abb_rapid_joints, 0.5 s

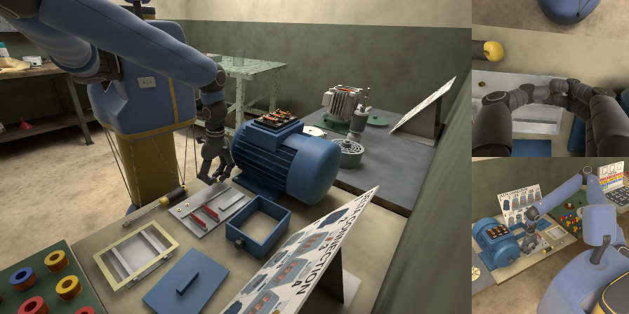R joints 115 20 -120 123 -61 9 90, 596 -22 32, -1 0 -100, -15 99 0, 0, tips 0 -13 159, 15 8 159, -15 12 160. Torso joints 506. Camera 1155 -418 534, -65 57 -51, 65 76 2
MoveAbsJ [115.2,20.1,-119.8,122.9,-60.7,9.4,90.4], vmax, fine, tool0;
g_MoveTo 0.3;
Set_thumb [0.0,-12.8,158.5];
Set_index [15.2,7.8,158.6];
Set_middle [-15.2,12.4,160.5];
Set_torso [505.6];

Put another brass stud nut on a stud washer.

MoveAbsJ [124.5,23.5,-119.9,124.4,-60.6,17.9,53.8], vmax, fine, tool0;
g_MoveTo 0.0;
Set_thumb [0.0,-11.1,156.9];
Set_index [15.2,7.6,158.6];
Set_middle [-15.2,8.9,158.9];
